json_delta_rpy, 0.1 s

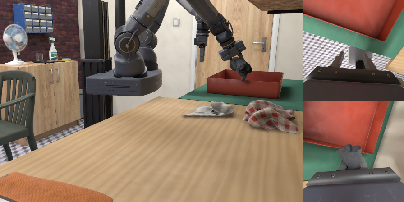R 573 -42 138, 52 14 -85, 84 12 53, 28. L 385 148 162, 1 0 -100, -4 -100 0, 60. Base. Camera 414 -1416 281, -19 96 -22, 98 19 0

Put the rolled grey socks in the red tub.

{"right": {"position": {"x": 16.5, "y": 16.1, "z": -0.2}, "rotation": {"roll": -0.6, "pitch": -0.7, "yaw": 1.4}, "grip": 0.24}, "left": {"position": {"x": -1.0, "y": 10.0, "z": 0.3}}}
